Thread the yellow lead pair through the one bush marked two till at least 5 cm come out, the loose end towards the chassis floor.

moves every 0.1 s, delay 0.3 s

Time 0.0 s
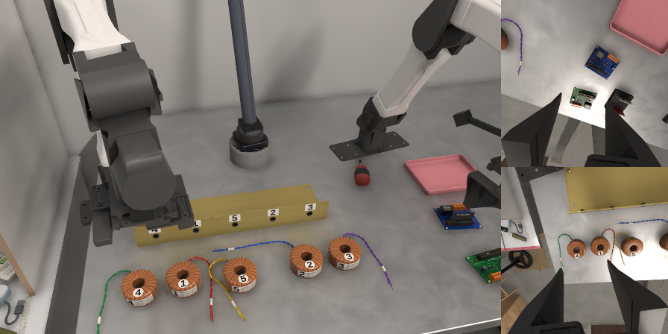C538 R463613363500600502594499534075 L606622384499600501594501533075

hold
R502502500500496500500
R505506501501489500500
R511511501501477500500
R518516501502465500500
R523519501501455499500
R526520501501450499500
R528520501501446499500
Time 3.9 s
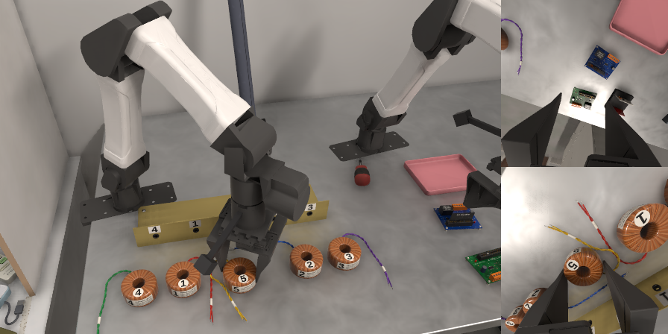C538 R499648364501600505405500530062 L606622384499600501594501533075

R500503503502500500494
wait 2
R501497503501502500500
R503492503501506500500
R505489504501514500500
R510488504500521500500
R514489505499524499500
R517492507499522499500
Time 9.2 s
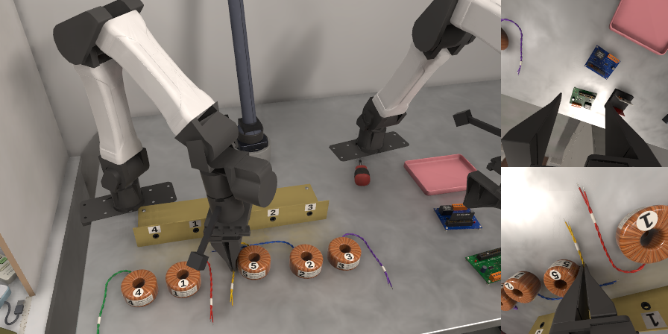C538 R497650369516599501402516510002 L606622384499600501594501533075

R499487500500502500500 L489502498499501502500
R498477500500506501500 L483504498499501503500
R502470500500511501500 L478504497499501504500
R508472499501522504500 L475503496498501505500
R511478501504532508500 L473502495497502505500
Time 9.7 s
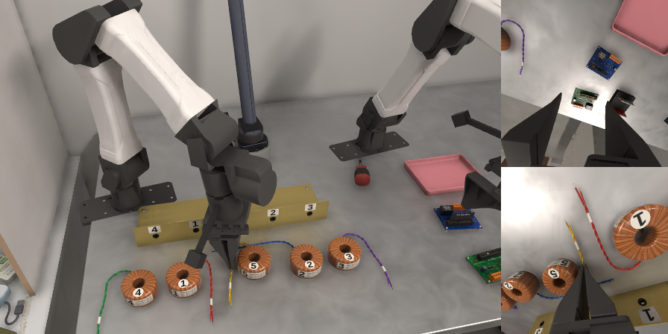C538 R496649370515599501402515511002 L605622384498600501594502533075

R512485504507541510500 L470502494497502505500
R512489506508546511500 L468502494497502505500
R512491506507548509500 L467503494497502506500
R513493506506550507500 L466504495497502507500
R514494506505550505500 L465504495497502507500
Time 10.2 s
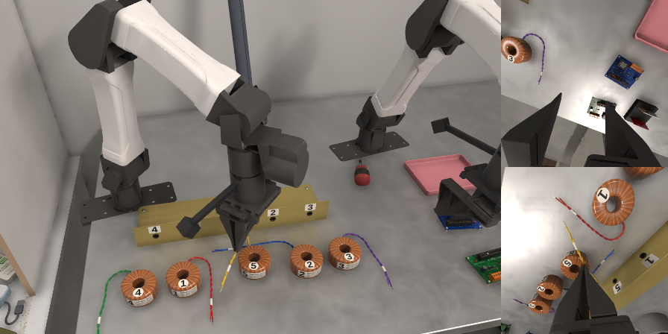C538 R499638371504600504419501558002 L592626382489599500595510530075

R515495505505549503500 L464503495497502507500
R517497501505549501500 L463502494497502507500
R518500497506550500500 L462502494497502507500
R518502494506549499500 L463503494497502506500
R518503493506549499500 L463504494497502506500
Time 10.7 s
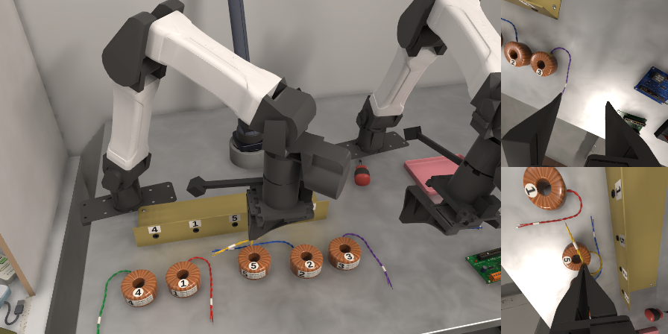C538 R505634374501599512490488599002 L575629379479598497594521526075

R517503494506548498500 L465504494497502507500
R516503494506548497500 L467504494498501507500
R514507495505544497500 L469505495499501506500
R512509497504538497500 L471508496499502506500
R512510499501533496500 L472510497500502505500
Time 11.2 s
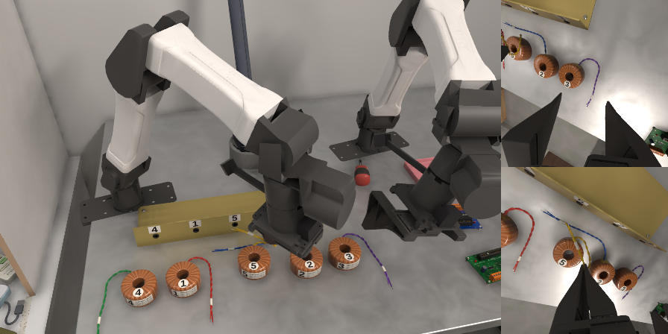C538 R512635372514598516566479572002 L559631375469595493592532521075

R511509499500529496500 L474510498501502505500
R508507499499521496500 L478508499501501504500
R506505499499514497500 L482507499501501504500
R503502498499508498500
L494505501
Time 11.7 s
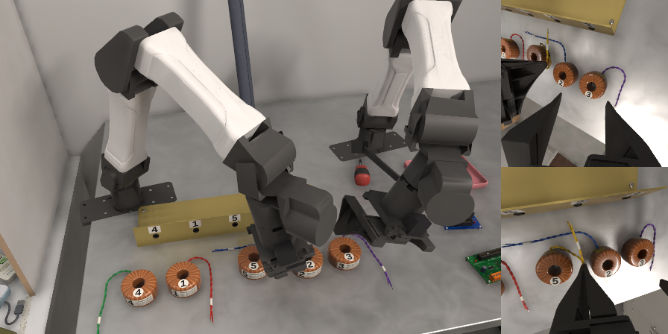C538 R517641372524597511593474526002 L547632373462592491590539518075

hold
hold
hold
R500497502500502500500
R499497505501503501500
R499496506501503501500
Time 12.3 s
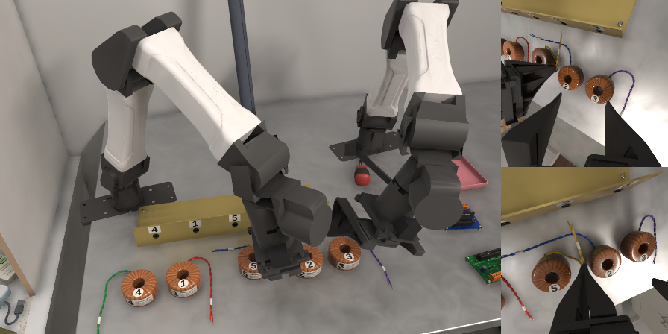C538 R518643372526596508595473515002 L543633373459591491589542517075

R500495506501503500500
R501496505500502499500
hold
R501498503
hold
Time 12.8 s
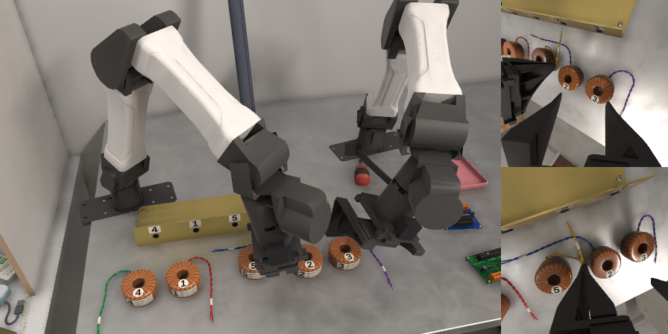C538 R518642374526596509596474510002 L543633373459591491589542517075

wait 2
R502495501
R503493502
R503492502
R504492502
R503495503
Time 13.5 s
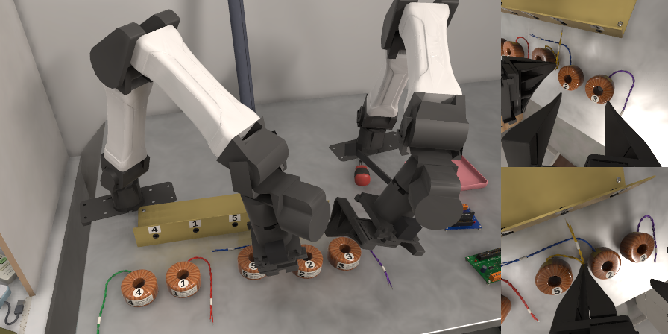C538 R518642374526596509596473510002 L543633373459591491589542517075

R502497504499500499500
R500498504
R499499504
R499499504
hold
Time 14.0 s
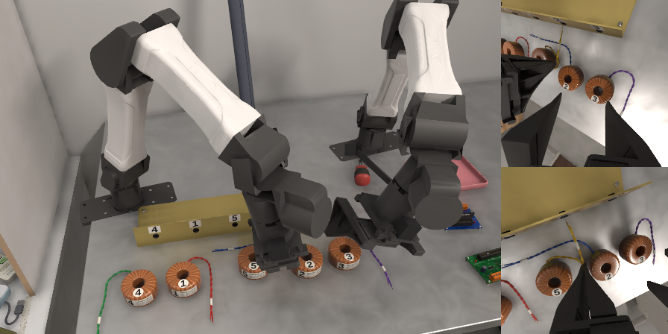C538 R518641375526596509596474510002 L543633373459591491589542517075

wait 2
R498498500499500500500
R497499499
R497500500
R498500502
R499500504
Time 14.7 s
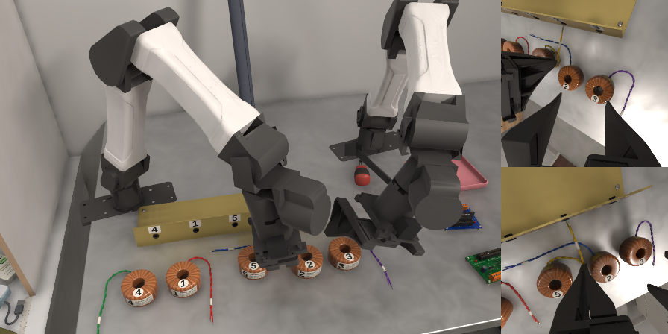C538 R518641376526596509596474510002 L543633373459591491589542517075

R498499504
R498499505
R499499505
hold
hold
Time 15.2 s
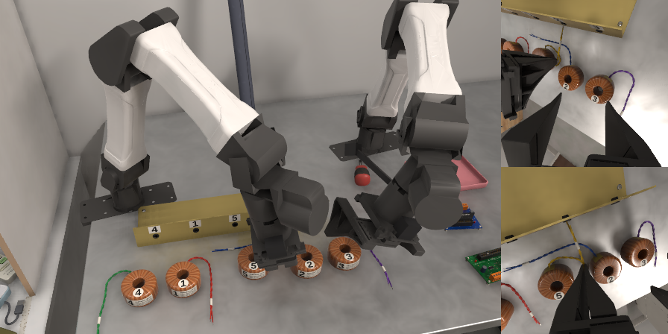C538 R518642377526596509596474510002 L543633373459591491589542517075

hold
hold
R499498503
R499499506500500500500
R498499509501500500500
R498500511
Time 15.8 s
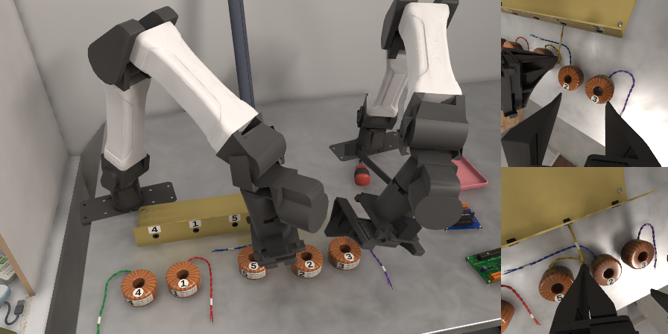C538 R518642378526596509596474511002 L543633373459591491589542517075

R498499513501500500500
R497499515502500500500
R496499517
R496499518502500499500
R497499519502500499500
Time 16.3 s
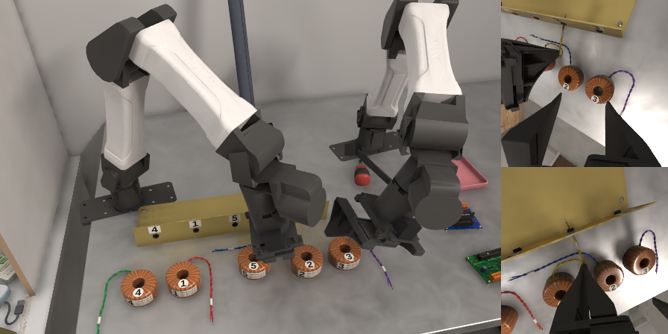C538 R517643381525596510596474510002 L543633373459591491589542517075

R497500517502500500500
R498501516502500500500
R499501514
R500501511
R500500508
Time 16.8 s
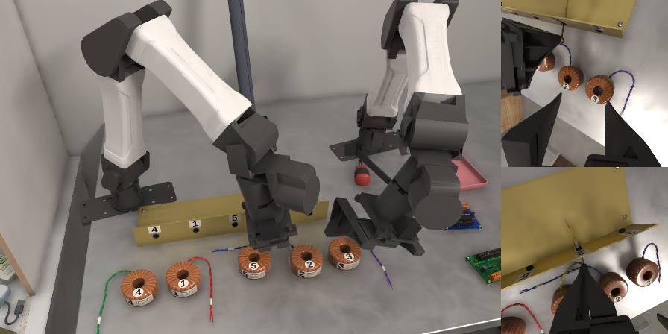C538 R515643389524596513596474510002 L543633373459591491589542517075

R500500506501500500500
hold
hold
hold
R499499504501500500514
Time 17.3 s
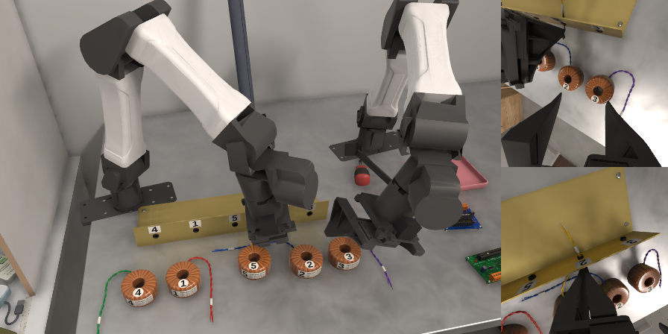C538 R515644392525596513596474509002 L543633373459591491589542517075

hold
hold
hold
R500496502
R500490499500500499500
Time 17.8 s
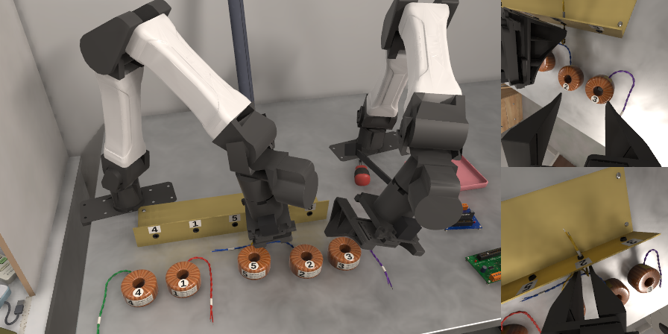C538 R515644392525596513596474509016 L543633373459591491589542517075

R499482497497497498500
R498472497493493498503
R497470501487493498507
R496475510483495497500
R495483517483497497500
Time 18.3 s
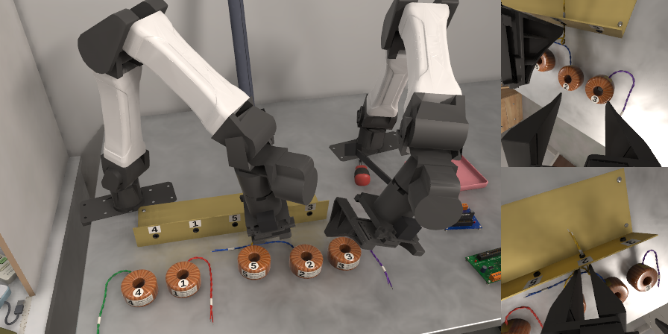C538 R514641392524596513596475512016 L543633373459591491589542517075

R494492518486500497500
R495498513491502498500
R497500507
hold
hold
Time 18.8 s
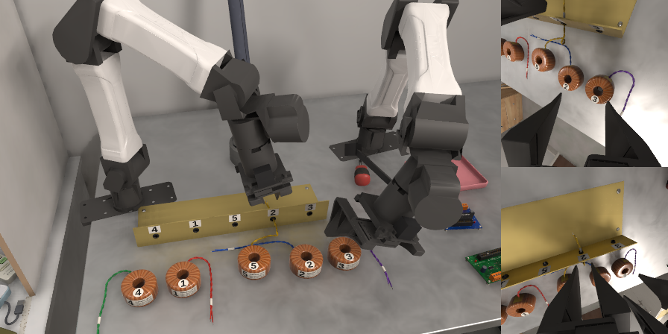C538 R512632397528596491594475523023 L543633373459591491589542517075

R499503504495501499500
R498507509491503498500
R497515513487504497500
R498521512485504497500
R500526506489503498500
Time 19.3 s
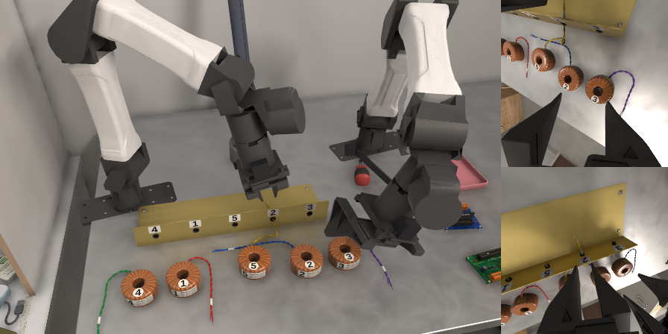C538 R512633399528595485594476523023 L543633373459591491589542517075

R502526500494502499500
R503522497
R501518495499500501497
R500513496
R499509497500500502500
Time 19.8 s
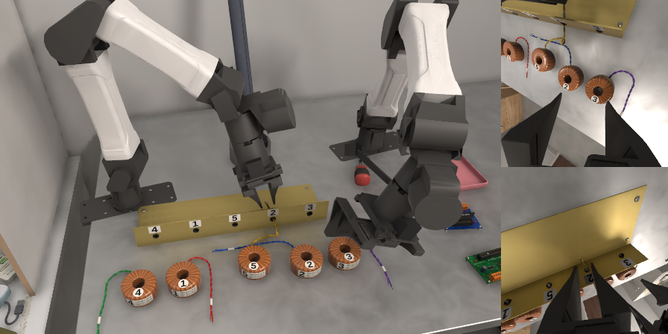C538 R512643402530590469594476523023 L543633373459591491589542517075

hold
hold
hold
R499502498500500501480
hold
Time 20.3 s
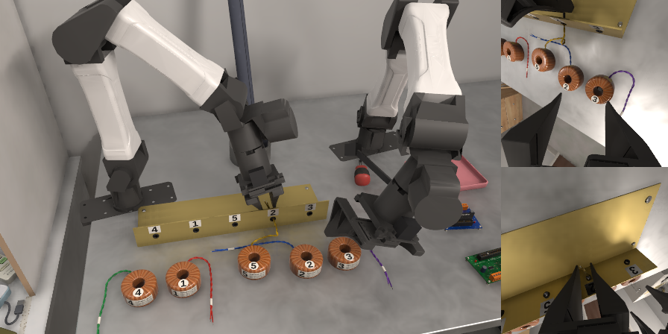C538 R513647401530590468595477523020 L543633373459591491589542517075

R499502499
hold
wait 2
R498503504502500501500
R497504510504500502500
R496506515505499503500
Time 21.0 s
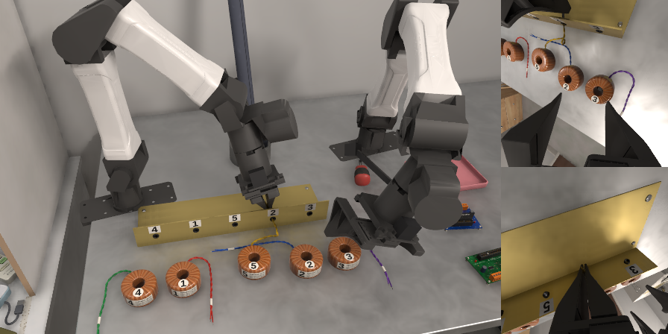C538 R513647401530590468595477523003 L543633373459591491589542517075

R495508520507498504500
R494507521507498503500
R494506518506499503500
R495505514505499502500
R494504511
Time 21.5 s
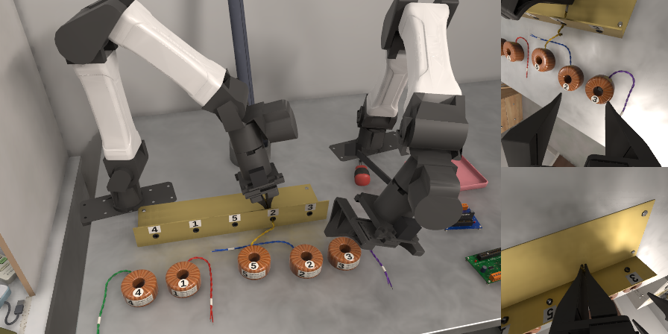C538 R512648407528593475595477523003 L543633373459591491589542517075

hold
R495503506
hold
hold
R495503505502500502519 L500501502
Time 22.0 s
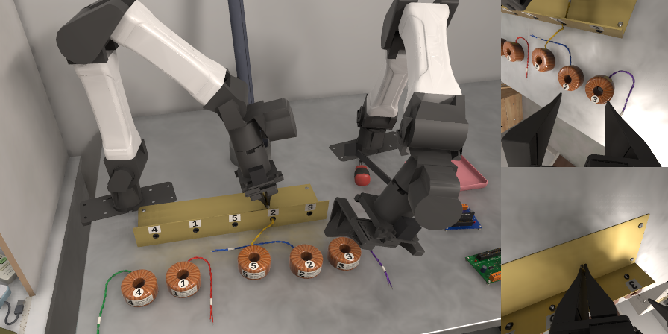C538 R512649410528593478595477522003 L543633373459591491589542517075

R496502505502500502522 L503499504
R497496502502499501500 L507496508
R493491498501499502508 L511492510
R494480496503498503500 L515488511
R494472494506498504506 L516486510
R497466491510497505500 L515486510
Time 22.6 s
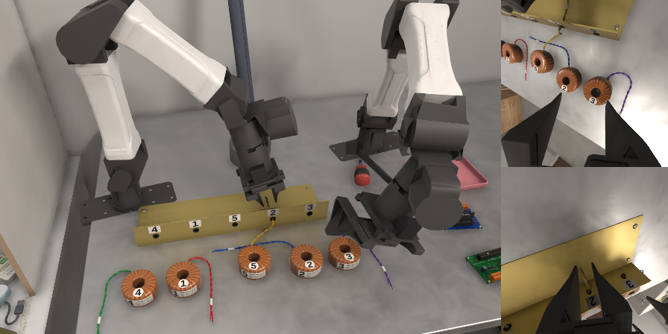C538 R513648410530593479594475522025 L544633374459591493589542517075

R499465490513496506500 L513487511499500501500
R500471491512497505500 L511489511
R500480493509498504500 L509491509
R499491497505498503500 L506494506
R501496498503499502503
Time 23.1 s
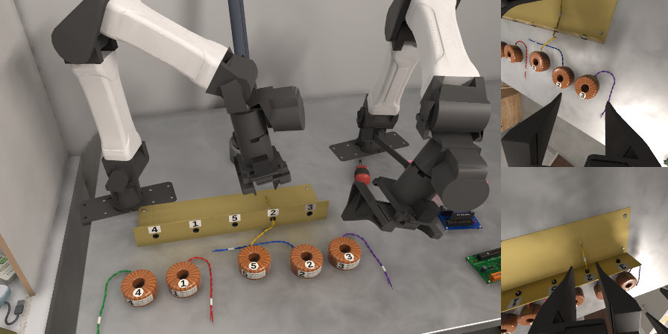C538 R511634406522597494595480523038 L552628378459591492589542518075

hold
hold
hold
hold
hold
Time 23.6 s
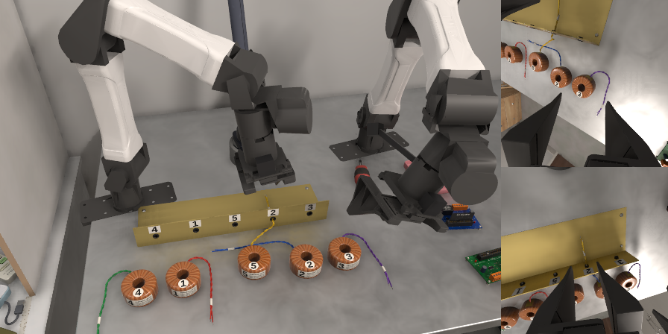C538 R510631405518598500596482523041 L554627380459591492589542518075

hold
hold
hold
hold
hold
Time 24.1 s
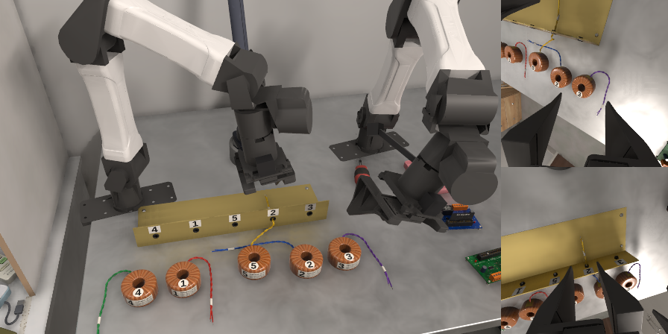C538 R510631405518598500596482523041 L554627380459591492589542518075

hold
hold
hold
hold
hold
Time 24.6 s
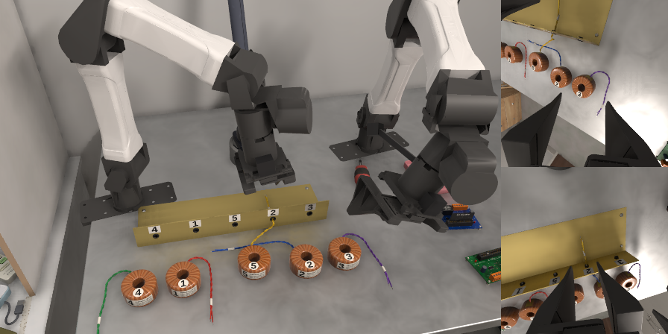C538 R510631405518598500596482523041 L554627380459591492589542518075

done
